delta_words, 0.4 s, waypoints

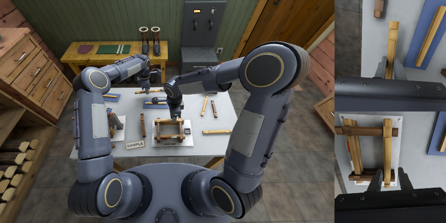R 34 599 364, 2 100 0, -14 1 99, 35. L -131 646 589, 0 100 0, 12 0 -99, 16. Base. Camera 693, 0 83 55, 100 0 0

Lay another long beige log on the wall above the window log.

R right 82 up 7 away 32 tipaway 2 ccw 25 tipright 5 L right 61 up 44 near 134 cw 3 close 16 B500500500
